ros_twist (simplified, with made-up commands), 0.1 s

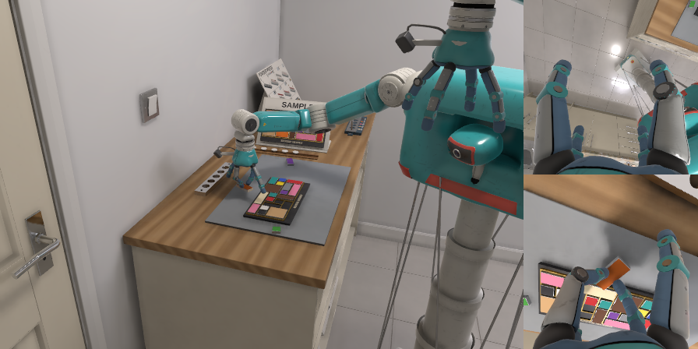R 305 -627 62, 0 0 -100, -100 -5 0, 13, tips 0 -13 122, 81 0 120, 0 14 122, -84 0 118. L 481 58 501, 0 0 -100, 0 -100 0, 126, tips 0 73 123, 73 0 123, 0 -73 123, -73 0 123. Base. Camera 1136 318 695, -62 -65 -43, -73 69 2

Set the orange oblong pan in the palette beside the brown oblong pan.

right_twist: {linear: {x: -0.063, y: 0.157, z: 0.000}, angular: {x: -0.01, y: -0.02, z: -1.25}}
right_gripper: {position: 0.000}
right_thumb: {thumb_x: 0.000, thumb_y: 0.000, thumb_z: 0.000}
right_index: {index_x: 0.000, index_y: 0.000, index_z: 0.000}
right_middle: {middle_x: 0.000, middle_y: 0.000, middle_z: 0.000}
right_ring: {ring_x: 0.011, ring_y: 0.000, ring_z: -0.001}
left_twist: {linear: {x: 0.000, y: 0.000, z: 0.000}, angular: {x: 0.00, y: 0.00, z: 0.00}}
left_gripper: {position: 0.126}
left_thumb: {thumb_x: 0.000, thumb_y: 0.000, thumb_z: 0.000}
left_index: {index_x: 0.000, index_y: 0.000, index_z: 0.000}
left_middle: {middle_x: 0.000, middle_y: 0.000, middle_z: 0.000}
left_ring: {ring_x: 0.000, ring_y: 0.000, ring_z: 0.000}
cmd_vel: {linear: {x: 0.000, y: 0.000}, angular: {z: 0.00}}
